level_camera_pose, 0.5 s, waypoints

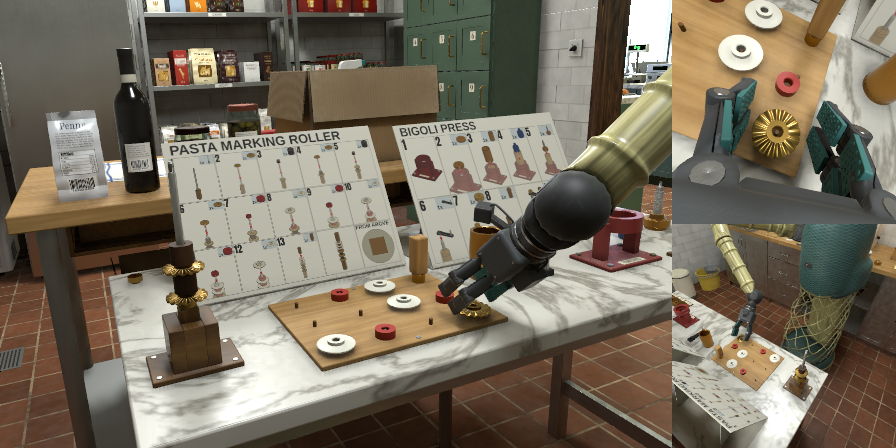R 195 336 801, -38 71 60, 84 0 54, 65. Camera 373, -1 27 96, 100 4 0
R549584450462571560584500554065

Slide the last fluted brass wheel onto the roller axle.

R549586450462570560584500554045
